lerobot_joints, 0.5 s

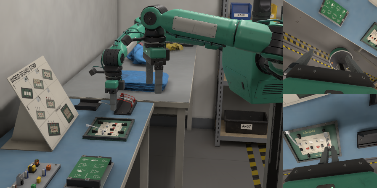R joints 96 24 -105 87 97 -78 80, 638 -88 76, -1 0 -100, -33 -94 0, 10. L joints 124 58 -110 94 -72 98 -146, 582 388 291, 0 0 -100, 0 -100 0, 110. Torso joints 562. Base. Camera 907 1763 653, -20 -94 -27, -98 20 1
{"right_j1.pos": 96.5, "right_j2.pos": 24.2, "right_j3.pos": -104.8, "right_j4.pos": 86.5, "right_j5.pos": 96.9, "right_j6.pos": -78.3, "right_j7.pos": 80.0, "right_grip.pos": 9, "left_j1.pos": 124.2, "left_j2.pos": 57.6, "left_j3.pos": -110.4, "left_j4.pos": 94.0, "left_j5.pos": -71.8, "left_j6.pos": 97.6, "left_j7.pos": -145.6, "left_grip.pos": 100, "t1.pos": 562.4, "forward.pos": 0.0, "left.pos": 0.0, "turn_left.pos": 0.0}

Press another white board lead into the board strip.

{"right_j1.pos": 92.4, "right_j2.pos": 11.4, "right_j3.pos": -104.8, "right_j4.pos": 69.5, "right_j5.pos": 97.2, "right_j6.pos": -76.9, "right_j7.pos": 75.7, "right_grip.pos": 0, "left_j1.pos": 124.2, "left_j2.pos": 57.6, "left_j3.pos": -110.4, "left_j4.pos": 94.1, "left_j5.pos": -71.8, "left_j6.pos": 97.6, "left_j7.pos": -145.5, "left_grip.pos": 100, "t1.pos": 562.5, "forward.pos": 0.1, "left.pos": 0.1, "turn_left.pos": 0.0}
